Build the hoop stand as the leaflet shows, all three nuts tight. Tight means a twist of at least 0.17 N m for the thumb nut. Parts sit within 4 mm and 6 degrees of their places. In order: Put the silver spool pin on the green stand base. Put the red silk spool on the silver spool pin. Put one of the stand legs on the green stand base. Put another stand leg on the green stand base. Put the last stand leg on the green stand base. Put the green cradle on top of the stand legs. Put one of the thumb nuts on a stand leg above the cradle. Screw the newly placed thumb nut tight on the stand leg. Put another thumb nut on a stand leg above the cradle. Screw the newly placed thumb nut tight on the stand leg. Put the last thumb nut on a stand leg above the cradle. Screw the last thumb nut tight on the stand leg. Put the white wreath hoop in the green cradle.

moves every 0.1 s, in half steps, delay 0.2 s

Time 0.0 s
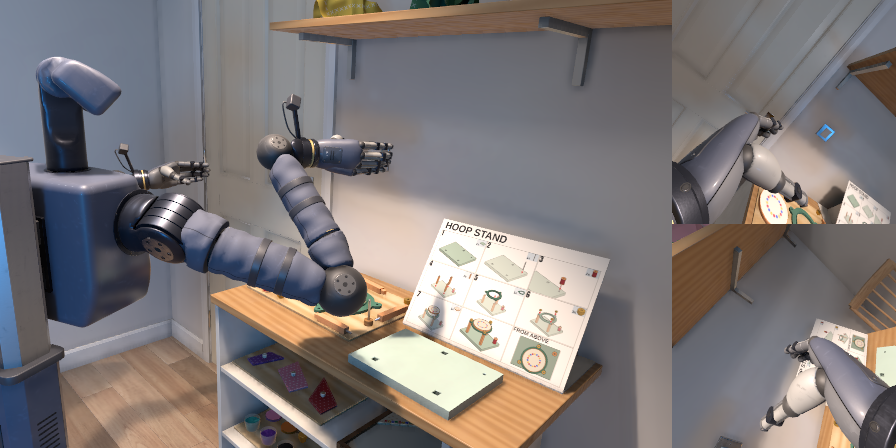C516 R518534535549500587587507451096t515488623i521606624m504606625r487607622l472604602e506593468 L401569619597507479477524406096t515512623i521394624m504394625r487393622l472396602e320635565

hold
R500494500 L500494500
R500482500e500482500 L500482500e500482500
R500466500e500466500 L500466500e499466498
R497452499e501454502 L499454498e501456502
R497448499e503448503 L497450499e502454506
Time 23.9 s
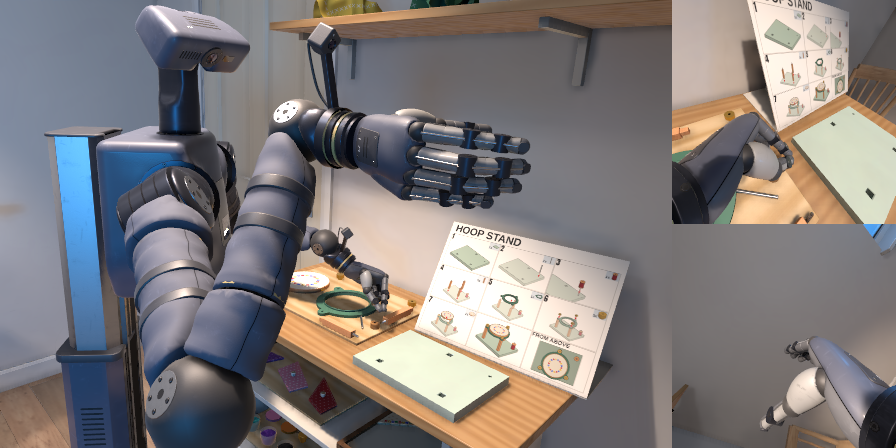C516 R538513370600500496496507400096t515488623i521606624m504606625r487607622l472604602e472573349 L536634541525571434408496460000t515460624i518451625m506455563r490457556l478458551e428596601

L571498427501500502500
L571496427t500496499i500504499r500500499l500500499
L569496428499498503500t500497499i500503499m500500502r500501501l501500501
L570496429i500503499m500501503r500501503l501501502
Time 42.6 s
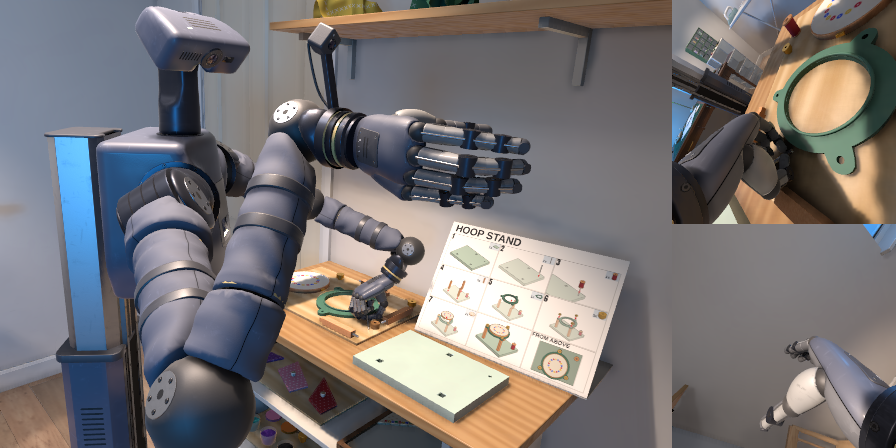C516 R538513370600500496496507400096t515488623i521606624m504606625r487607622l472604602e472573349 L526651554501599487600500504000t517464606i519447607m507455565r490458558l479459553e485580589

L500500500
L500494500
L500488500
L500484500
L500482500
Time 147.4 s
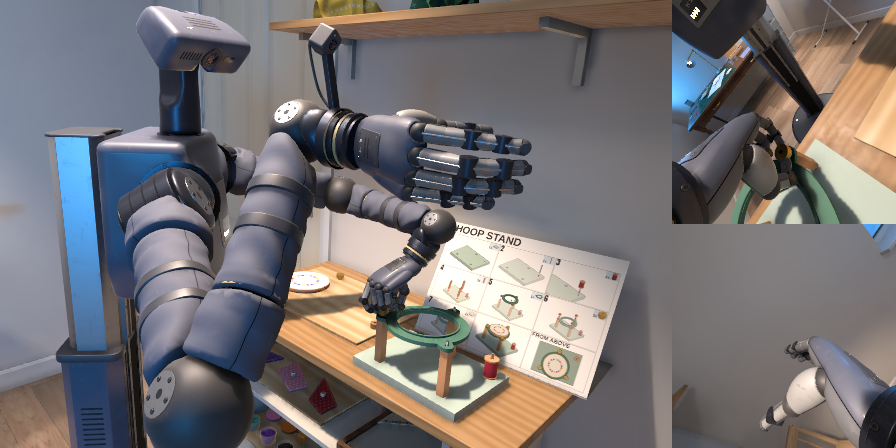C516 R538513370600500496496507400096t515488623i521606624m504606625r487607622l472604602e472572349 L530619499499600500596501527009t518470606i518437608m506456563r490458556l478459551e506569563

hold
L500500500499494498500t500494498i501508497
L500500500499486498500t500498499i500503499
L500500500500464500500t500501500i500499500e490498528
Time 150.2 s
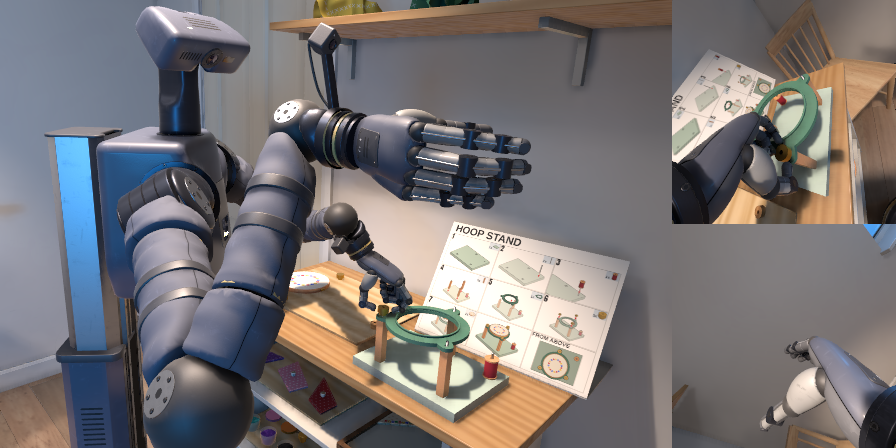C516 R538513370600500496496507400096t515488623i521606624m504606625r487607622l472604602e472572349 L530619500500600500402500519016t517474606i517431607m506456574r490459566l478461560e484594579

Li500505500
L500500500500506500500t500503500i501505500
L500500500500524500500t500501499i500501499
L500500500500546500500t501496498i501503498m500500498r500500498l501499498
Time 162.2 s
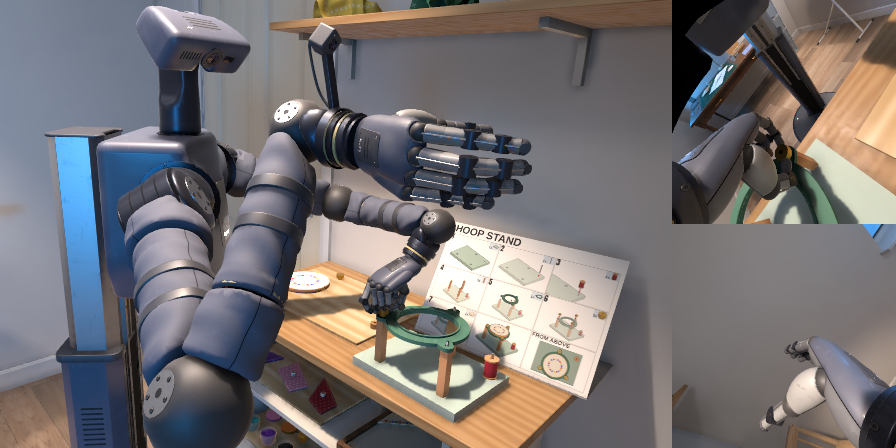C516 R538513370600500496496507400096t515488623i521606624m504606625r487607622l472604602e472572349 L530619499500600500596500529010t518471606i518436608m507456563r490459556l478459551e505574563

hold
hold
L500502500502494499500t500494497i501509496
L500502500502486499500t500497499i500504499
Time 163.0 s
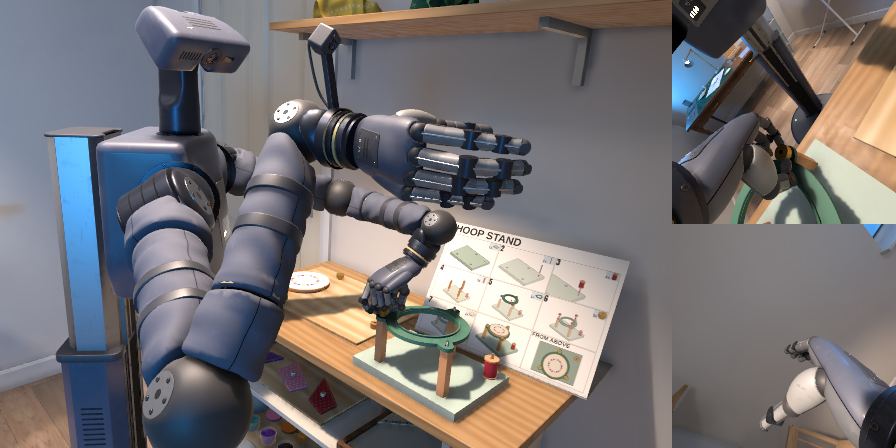C516 R538513370600500496496507400096t515488623i521606624m504606625r487607622l472604602e472572349 L530620499499600501590500543012t517472606i518435608m507455563r490457556l478459551e505571565

L502498504499386498500t500505500i500495500m500501504r500501504l500501501e443506591
L501498502499386498500t499502500i499497500m500502507l501502505
L500498500499394498500m500502507r500502507l500501504
L498498501497404499500m500500506l500501502
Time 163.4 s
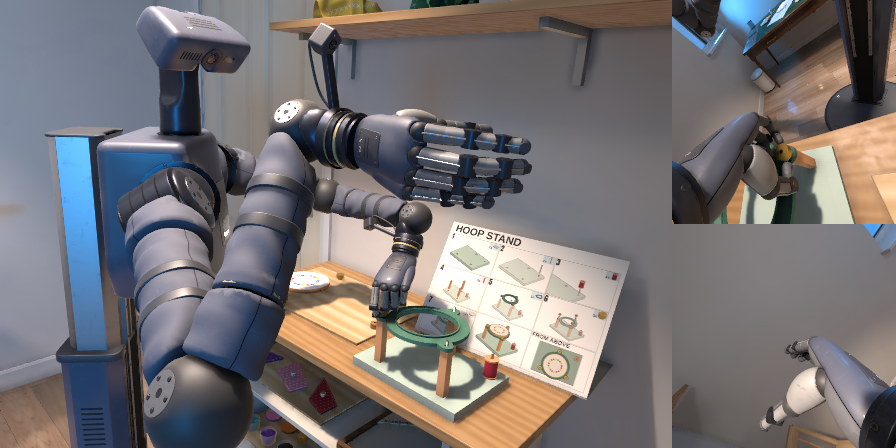C516 R538513370600500496496507400096t515488623i521606624m504606625r487607622l472604602e472572349 L531620499500600501529499596019t517477607i517430608m507456566r490458559l478460553e494573583

L498498501497408499500m500500505r500499503l500500502
L498500501500412500500r500500502e465532519
L497500499500412500500r500500502e463578494
L500500500500402500500r500501502l500500502e469596472
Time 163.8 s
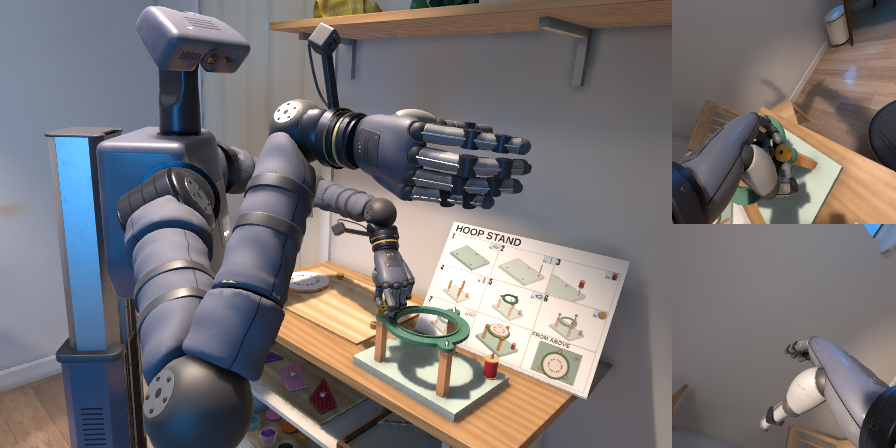C516 R538513370600500496496507400096t515488623i521606624m504606625r487607622l472604602e472572349 L530619499499600501461499592018t516477607i517430608m507457573r490458564l478460557e485575591

L501500502500396500500
L501500502502404499500
L501498502502420499500l501500501
L500500500502452499500
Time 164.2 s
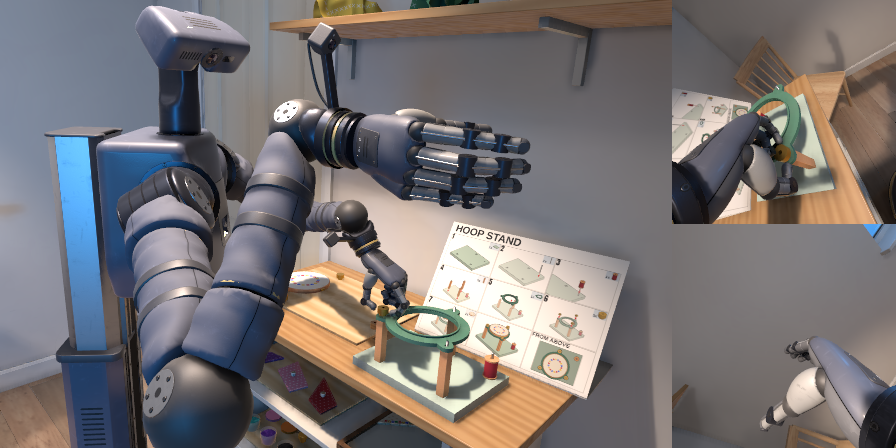C516 R538513370600500496496507400096t515488623i521606624m504606625r487607622l472604602e472572349 L530619500499600500413499550018t516477607i517430608m507457574r490459566l478460558e481589587

L500500500502482499500
hold
hold
hold
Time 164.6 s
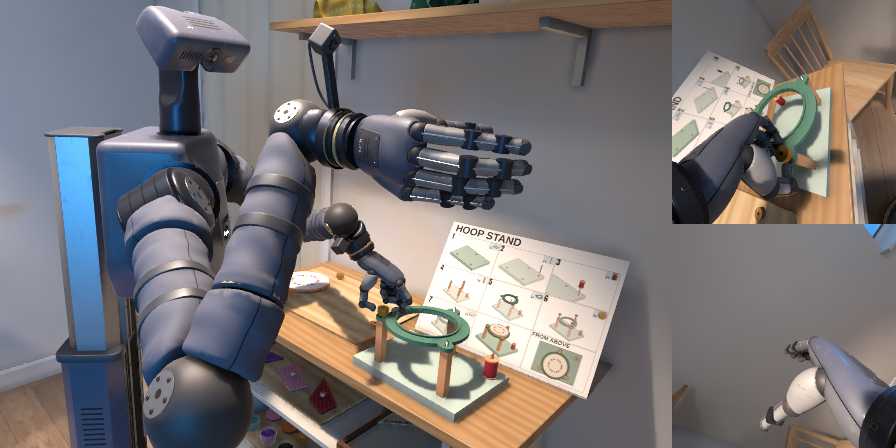C516 R538513370600500496496507400096t515488623i521606624m504606625r487607622l472604602e472572349 L530619500500600500402500521018t516477607i517430608m507457574r490459566l479460559e483594580

hold
L500502500500494500500t501495500i501505500
L499504503500490500500
Li501505500
L500500500500498500500i500505500
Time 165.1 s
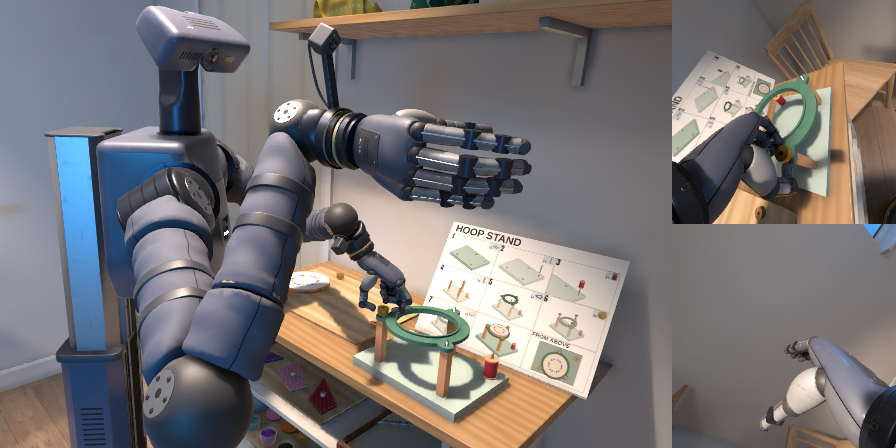C516 R538513370600500496496507400096t515488623i521606624m504606625r487607622l472604602e472572349 L530619500500600500402500520017t517476607i517431608m507457574r490459566l479460559e483594579

Lt500498500i500505500
L500500500500504500500t500501499i500502499
L501500502500524500500t500497498i501504497m500500498r500500498l500500499
L501500502500548500500t501493497i502507496m500500497r500500497l500500497
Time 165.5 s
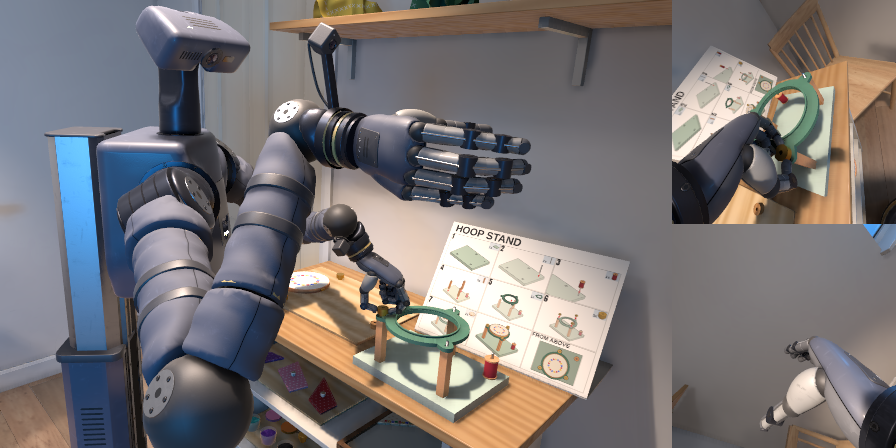C516 R538513370600500496496507400096t515488623i521606624m504606625r487607622l472604602e472572349 L530620500500600500401500517011t517473607i517436609m507457574r490459566l479460559e483594579

L500500500501574502500t500492497i501507496m500500497
L500500500501592502500t500491497i501510496m500500497r500500497l501500498
L502500499498598501500m500500497r500500497l501499498
L502500499497598499500m500500497l500499498e510458520
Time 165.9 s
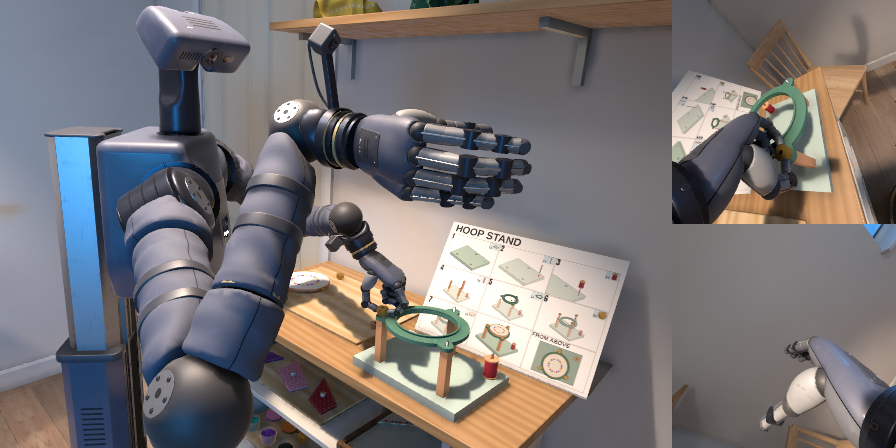C516 R538513370600500496496507400096t515488623i521606624m504606625r487607622l472604602e472572349 L530620500499600501413499549009t518471606i518437607m507457571r490460563l479460557e481590585

L502500499498596501500i502510496m500500497r500500497l500500498
L502500499498594501500m500500497l500500498
L501500497498598501500m500500497r500499497l500499498
L499500498498602501500
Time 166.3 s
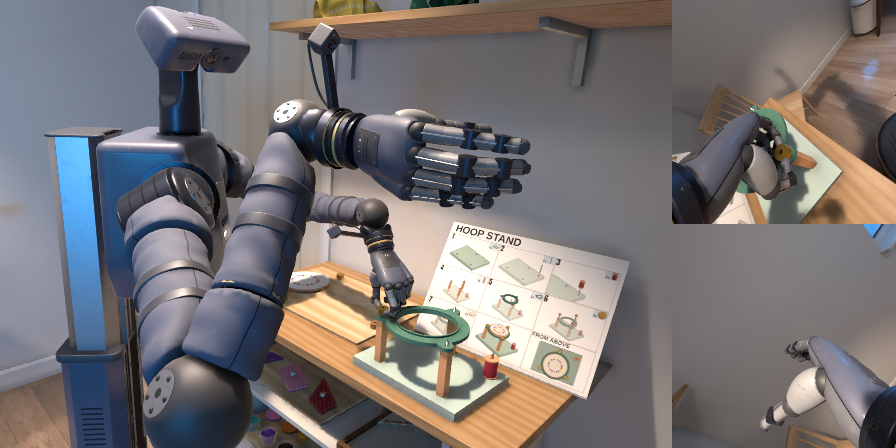C516 R538513370600500496496507400096t515488623i521606624m504606625r487607622l472604602e472572349 L531620500500600501477499597008t518471606i518437608m507457567r490460560l479460554e485581588

L499500498498604501500m500499498l500499498
L498500496500606500500r499499499e559482428
L498500496500606500500e560470425
L497500499500604500500
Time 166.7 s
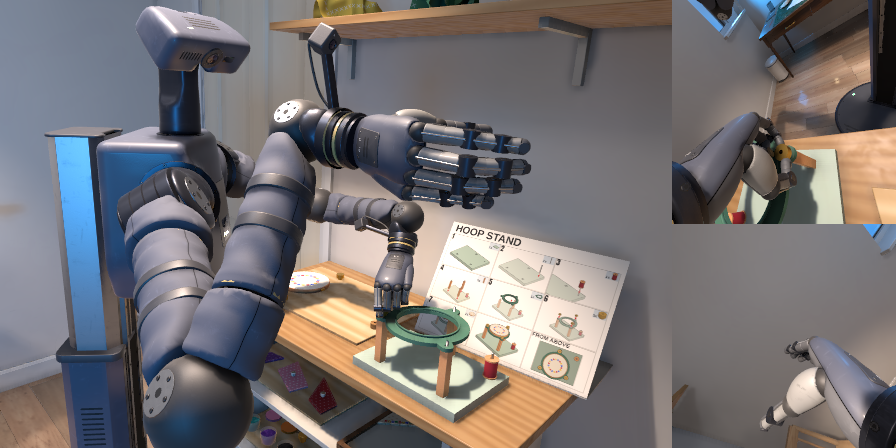C516 R538513370600500496496507400096t515488623i521606624m504606625r487607622l472604602e472572349 L531620499500600500542500591008t518470606i518437608m507457564r491459557l479459552e494580579

L498500501500590500500m500499499r500499499e542470435
L500500500500570500500e534458451
L500500500502542499500e521466472
L498500501502516499500
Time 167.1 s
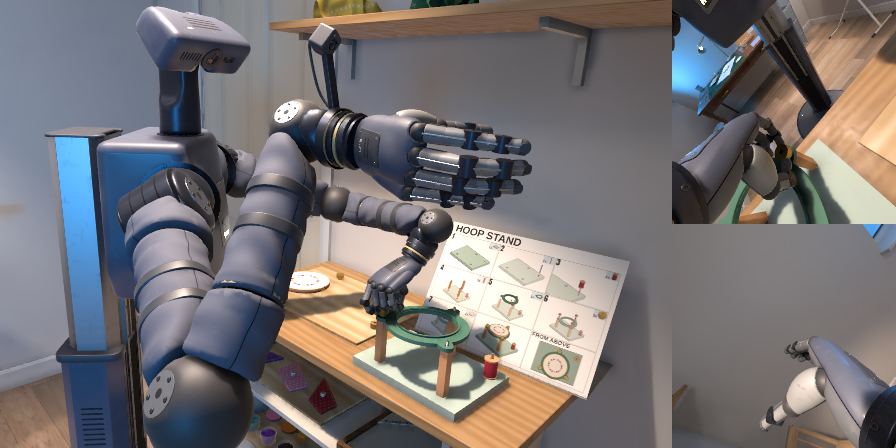C516 R538513370600500496496507400096t515488623i521606624m504606625r487607622l472604602e472572349 L530620499499600500593501537009t518470606i518437608m507456563r490458557l478458551e505574563

L500500500500504500500
hold
L500500500t500493497
L498500501500496500500t500496498i501505498
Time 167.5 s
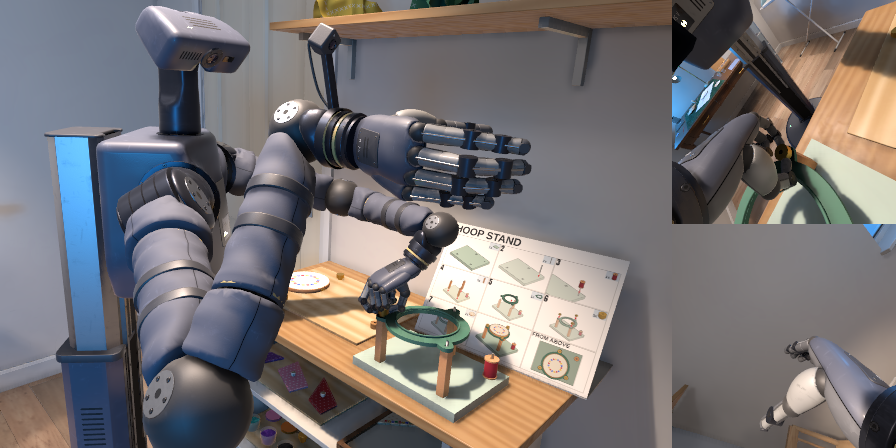C516 R538513370600500496496507400096t515488623i521606624m504606625r487607622l472604602e472572349 L530620499499600500598501518009t518470606i518437608m507455563r490457556l478458551e507569560

L500500500500492500500t500501500i500500501
L500500500500474500500t500502500i500499500
L501500502500450500500t500503500i500498499e484504539
L502500504502424499500t500504500i500496499
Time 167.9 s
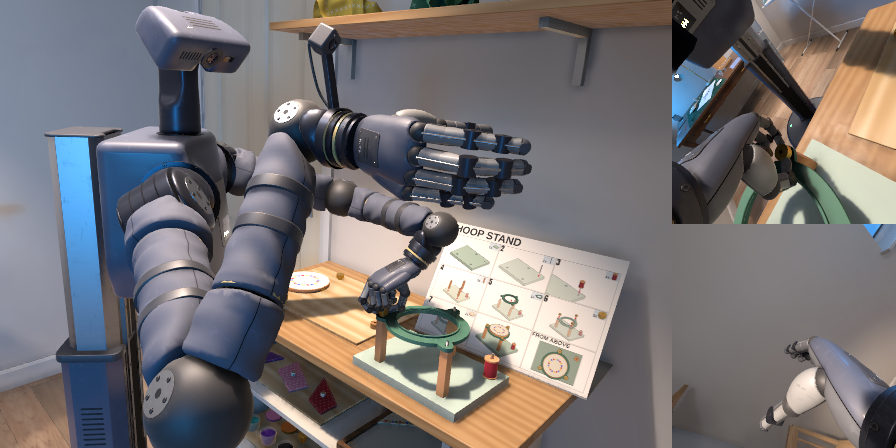C516 R538513370600500496496507400096t515488623i521606624m504606625r487607622l472604602e472572349 L530620499499600500598501521010t518471607i518436609m507455563r490457556l478458551e507570560

L502500504501402497500t499506501i499494499m500501503r500501502l500501502
L501498502499390498500t499503500m500502507r500501504l500501503e445510590
L499498503497386499500m500502507r500503505l501503504
L499498503498390501500m500500507r500501506l501501505
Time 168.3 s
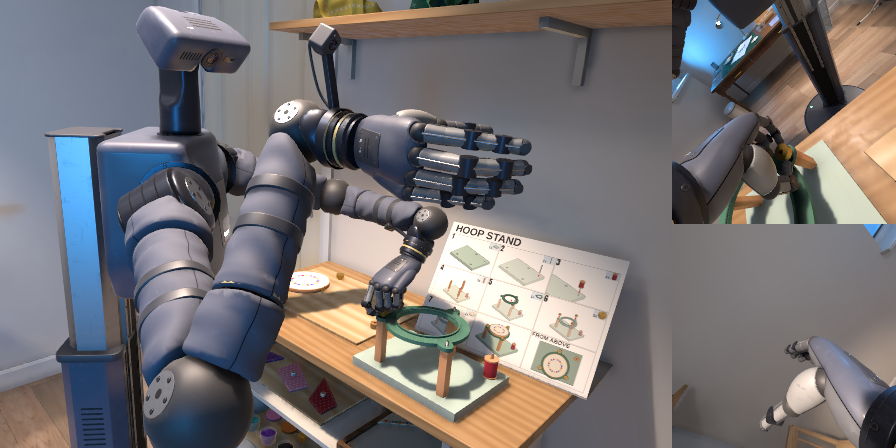C516 R538513370600500496496507400096t515488623i521606624m504606625r487607622l472604602e472572349 L531620499500600501573499569017t517476607i518432608m507455563r490458556l478459551e501572572

L501498502500400500500m500500505
L500500500499408498500r500499503l500500503
L497500499499410498500r500500502e464514528
L497500499500412500500r500500502l500500502e464556507
